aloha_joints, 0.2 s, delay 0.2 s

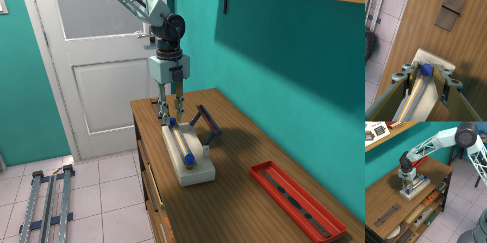R joints -20 34 98 0 48 95, 760 264 107, 0 0 -100, 97 25 0, 38. Torso joints 25. Camera 540 -580 613, 25 82 -52, 95 -31 -2
[-0.346, 0.589, 1.719, 0.001, 0.835, 1.661, 0.21, 0.025]

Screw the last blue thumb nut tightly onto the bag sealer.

[-0.346, 0.589, 1.719, 0.001, 0.835, 1.501, 0.22, 0.025]
